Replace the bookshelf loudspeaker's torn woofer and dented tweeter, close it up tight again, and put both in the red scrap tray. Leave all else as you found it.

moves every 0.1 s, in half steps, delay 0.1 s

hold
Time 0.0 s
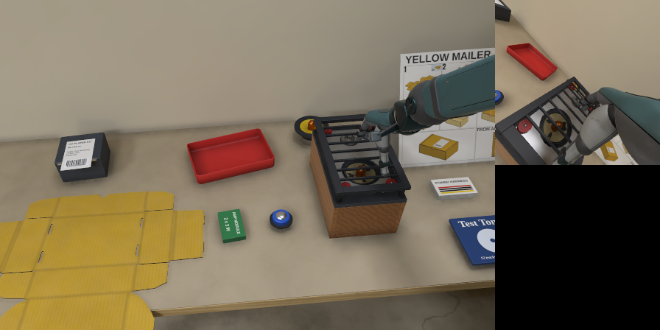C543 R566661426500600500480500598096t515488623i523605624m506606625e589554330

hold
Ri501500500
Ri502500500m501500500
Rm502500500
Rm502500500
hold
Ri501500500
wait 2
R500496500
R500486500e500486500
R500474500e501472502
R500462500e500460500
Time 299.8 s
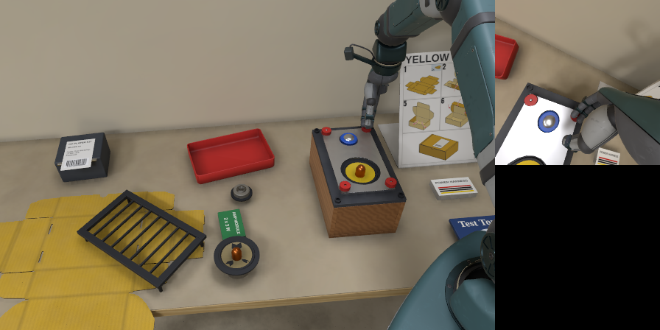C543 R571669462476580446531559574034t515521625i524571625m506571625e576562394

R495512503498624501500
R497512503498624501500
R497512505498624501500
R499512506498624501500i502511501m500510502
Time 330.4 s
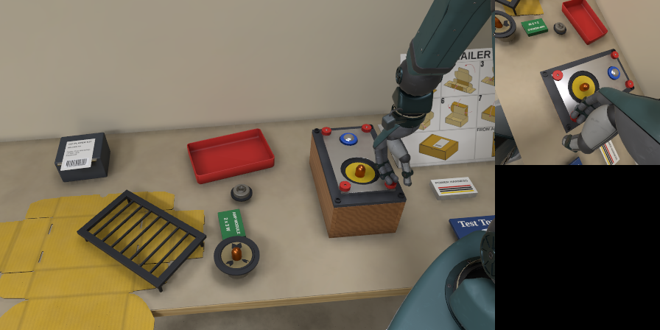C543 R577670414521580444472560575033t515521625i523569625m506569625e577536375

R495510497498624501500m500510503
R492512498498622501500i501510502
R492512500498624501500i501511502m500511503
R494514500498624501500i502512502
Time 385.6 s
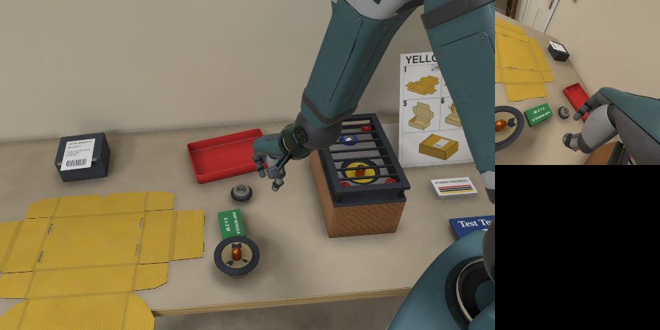C543 R509664411500600500444500583018t516524624i516569625m506543574e546530359

R437524421500476500500
R449548432500480502500
R462570447500486502500
R475586467498490500500
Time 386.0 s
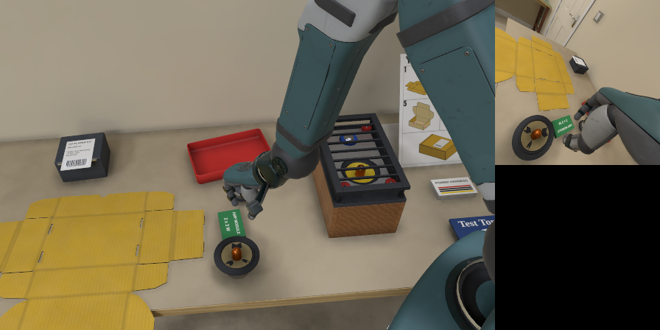C543 R494670393500600501429500571019t515523624i515571625m506543574e536534356

R488584483
R496564491
R499540496
hold
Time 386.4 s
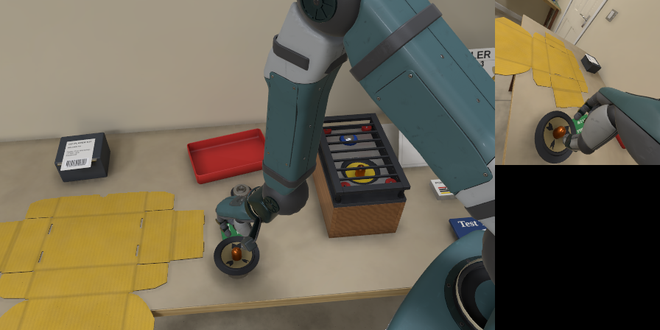C543 R491687389501600500426501567019t515523624i515571625m506543574e525547362

R500504500
hold
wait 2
R500512500
R500524500
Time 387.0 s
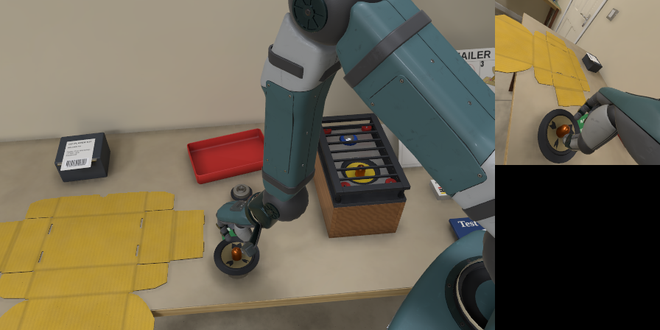C543 R491689389500600500426500567019t515523624i515571625m506543574e524549363

R500530502
R500528502
R500524500
R500518500
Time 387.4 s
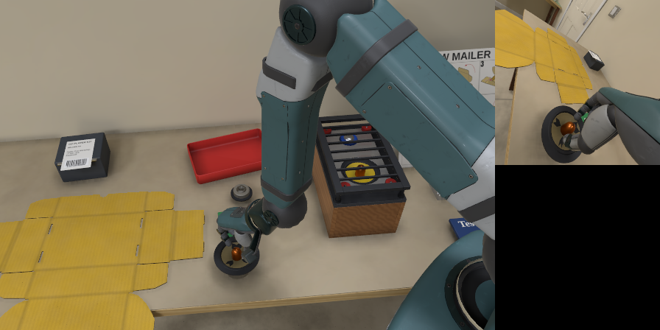C543 R491694389500600500426501567019t515523624i515571625m506543574e522554366

hold
R500502500
Rt500504500i500496500
hold
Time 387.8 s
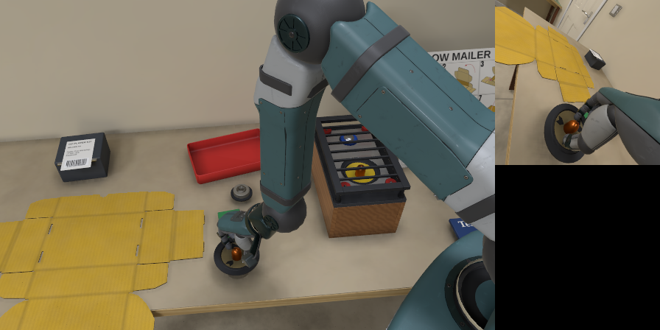C543 R491697389500600500426500567019t515523624i515571625m506543574e521556366

Rt500504500
Rt500503500i500496500
Rt500503500
Rt500503500i500496500
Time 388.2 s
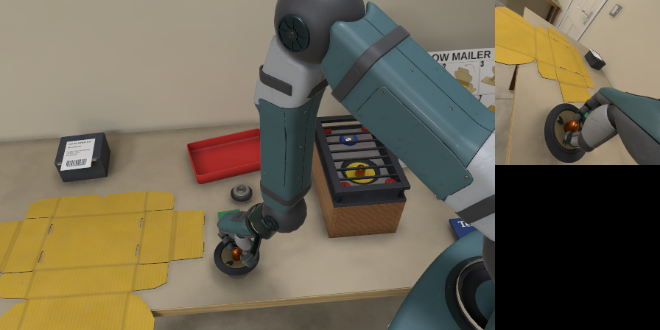C543 R491697389500600500426500567012t515528624i515566625m506543574e521556366

Rt500503500i500496500
Rt500498500i500496500
Rt500501500i500498500
Rt501508498i501494498m500500498
Rt501513497i502488496m500500497
Rt501515496i502487495m500500497
Rt501515496i502486495m500500497
Ri502486495m500500497
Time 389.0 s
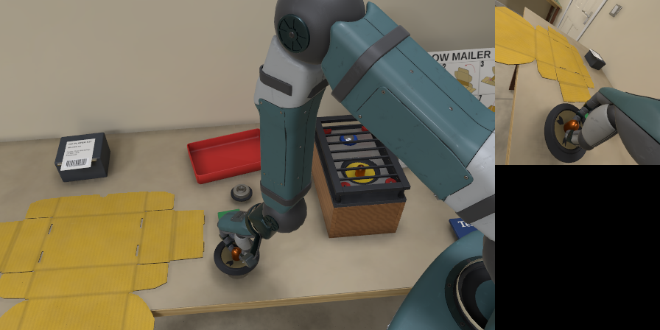C543 R491697389500600500426500567008t515530624i515562625m506544572e521556367

Rm500500497
Rt502515495i503485495m500500497
Rt502516495m500500497
R500496500m500500497
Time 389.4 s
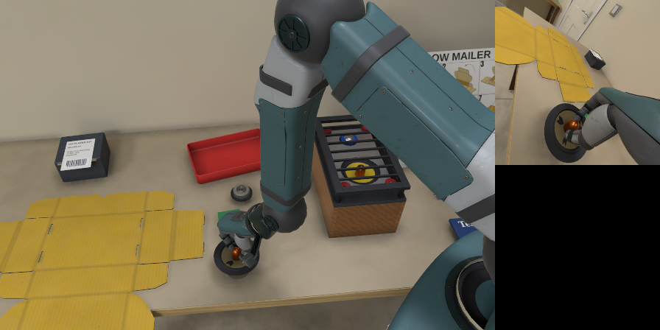C543 R491697389500600500426501567007t515531624i516562625m506544568e521556367

R500482500m500500497
R500464500
R500434500m500501498
R500408498
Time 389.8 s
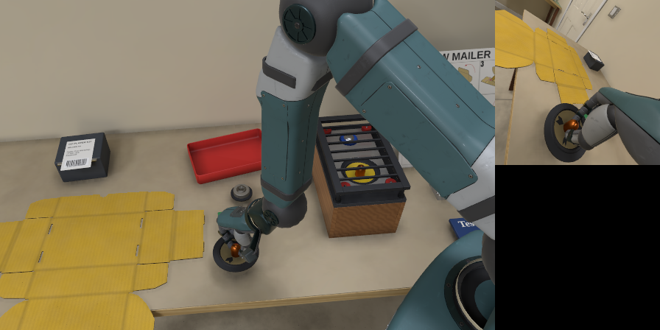C543 R491692389500600500426501567007t515531624i517562625m507544565e522553365

R500394500
R500390500
R499388506
R497392514500502500500
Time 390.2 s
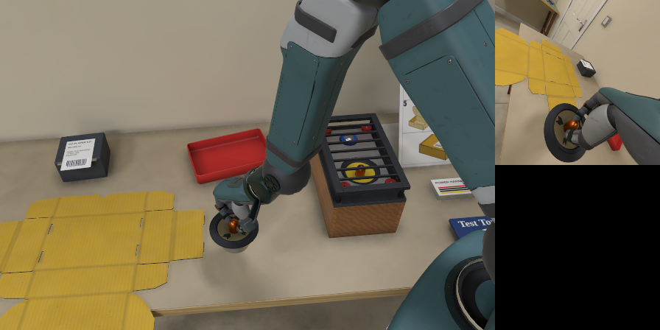C543 R491670389500600500426500567008t515531624i517562625m506545564e533535356

R491406537500506500500
R485424562500508500500
R482454588500512500500
R485480603500514500500
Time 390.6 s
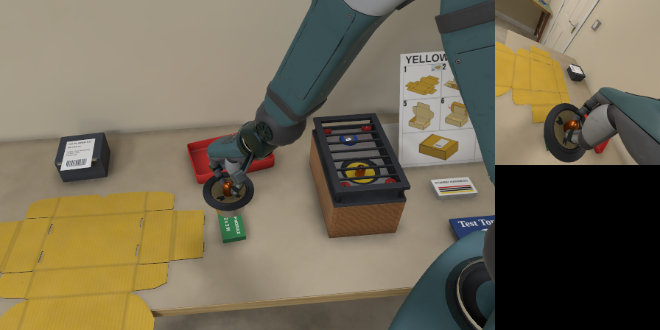C543 R488652399500600500429500571008t515531624i517562625m506545564e544525347

R488494608500514500500
R493498612502514500500
R499498611502514500500
R505498613502514500500
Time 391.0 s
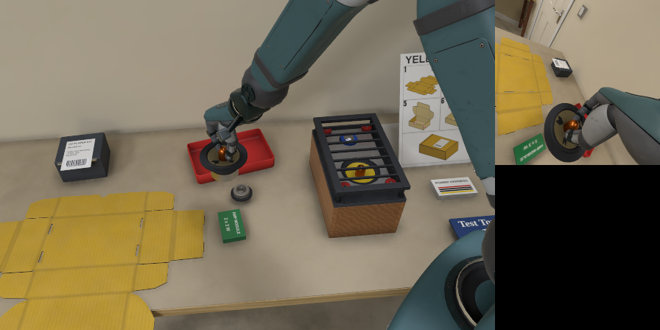C543 R486651422500600500437500578008t515531624i517562625m506545564e543530356

R509498612502514500500
R514498611502514500500
R518498610502514500500
R523498609502514500500
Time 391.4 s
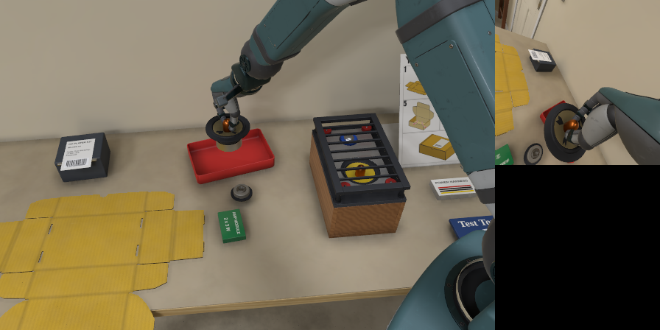C543 R488651445500600500446501584008t515531624i517562625m506545564e542538367

R527498608502514500500
R531502607502514500500
R531522598502512500500
R530546586502510500500
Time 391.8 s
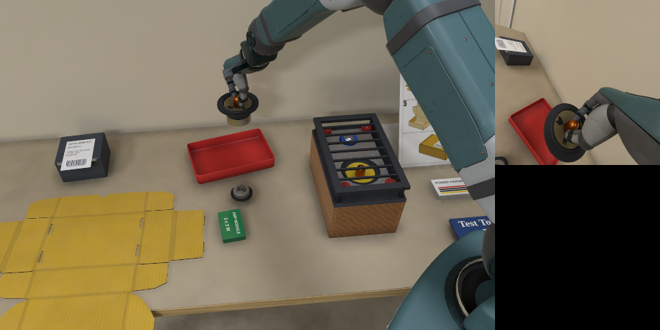C543 R493652468500600500454500589008t515531624i517562625m506545564e543548378

R522574559502508500500
R514592534
R507602512t503516495i501485495m500500499
R503600503
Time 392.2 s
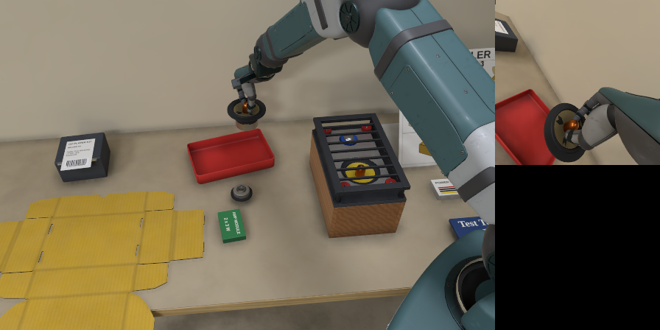C543 R498669479500600500459500591008t515531624i516562625m506545564e543564388

R500582498
R500554498
R500524498
R500506498
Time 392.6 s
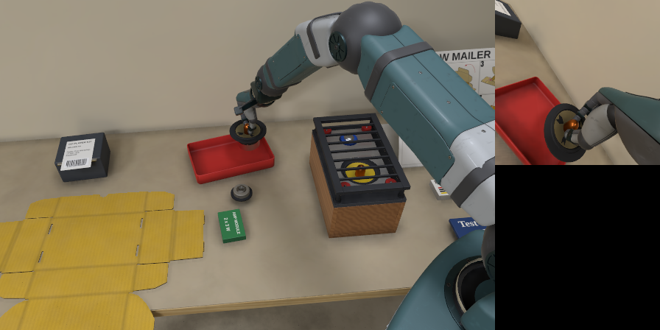C543 R498685479500600500459500591008t517531624i515562625m507545563e542576391

hold
hold
hold
hold
